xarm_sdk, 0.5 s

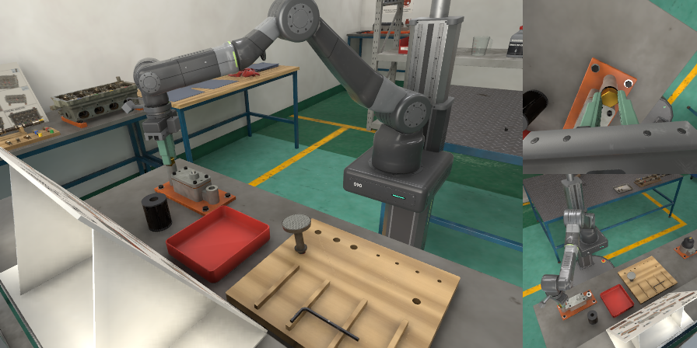R 595 -431 92, 0 1 -100, -86 -50 0, 23. Base. Camera 1056 329 465, -65 -60 -46, -65 76 -7
arm.set_servo_cartesian([594.9, -431.4, 92.4, -180.0, 0.6, -59.7])
arm.set_gripper_position(178)
base.move(0.0, 0.0, 0.0)

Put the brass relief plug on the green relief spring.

arm.set_servo_cartesian([595.6, -431.4, 89.1, -180.6, 0.1, -125.7])
arm.set_gripper_position(112)
base.move(-0.1, -0.1, 0.0)
